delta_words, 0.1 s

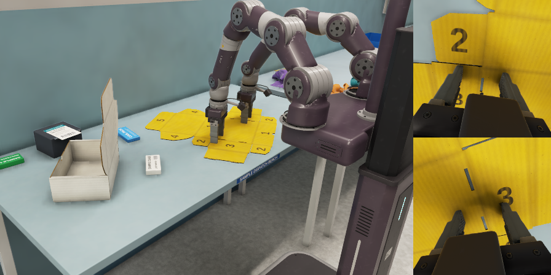R 190 586 1496, -1 100 0, 34 0 94, 65. L 56 586 1290, 0 100 0, 33 0 95, 64. Base. Camera 601, 1 42 91, 100 -3 0

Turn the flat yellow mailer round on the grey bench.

R right 18 down 4 near 10 cw 10 L left 16 down 4 away 17 cw 9 close 1
